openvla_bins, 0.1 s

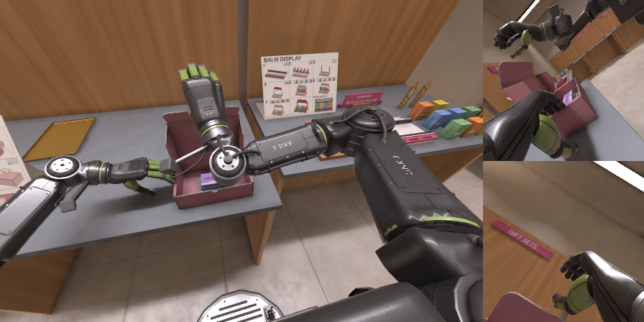R -123 -168 415, -38 -50 78, -9 -82 -56, 42, tips 15 21 124, 21 80 125, 4 74 125, -12 76 122, -27 78 109. L -251 80 541, 50 50 71, -83 52 22, 71, tips 15 -4 124, 21 -89 125, 4 -91 125, -12 -90 122, -27 -90 109. Base. Camera 1359, 0 -70 -71

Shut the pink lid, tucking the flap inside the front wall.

124 121 134 128 128 128 90 129 135 127 128 131 128 128 126 128 128 128 128 128 126 128 128 128 128 128 128 128 149 128 128 128 128 128 128 128 129 128 128 128 128 128 128 128 128 128 128
